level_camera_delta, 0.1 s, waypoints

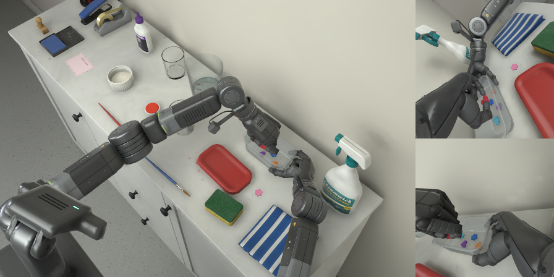R 154 1083 680, -57 52 63, 74 0 67, 49, tips 15 2 124, 16 87 125, 6 45 63, -10 43 56, -22 42 50. L 99 1039 704, 14 98 16, -75 0 67, 7, tips 17 -31 107, 18 -61 108, 6 -44 65, -10 -42 58, -22 -41 52. Camera 1966, -5 81 58, 100 7 0

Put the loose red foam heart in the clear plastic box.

R500504501499500500485t500523499i502478498m500499501r500500500l501498502 L507549505500501500493t500498498i500503498m500500499r500500500l500500500
